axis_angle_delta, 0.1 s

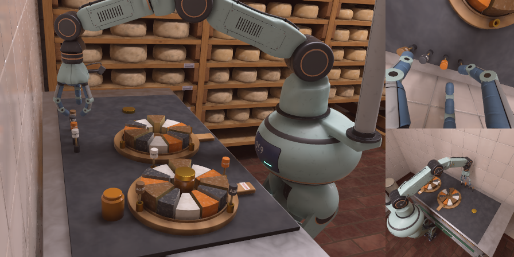R 637 -200 933, -1 0 -100, 20 98 0, 74, tips 0 -82 146, 23 13 147, -23 13 147. Base. Camera 698 929 1359, -34 -85 -39, -94 34 8

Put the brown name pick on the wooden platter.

position: 0.0 -0.1 0.0; rotation: 1.00 -0.04 0.01 0.1; gripper: 7.4; thumb: 0.0 0.0 0.0; index: 0.0 0.0 0.0; middle: 0.0 0.0 0.0
base: 0.0 -2.9 0.1
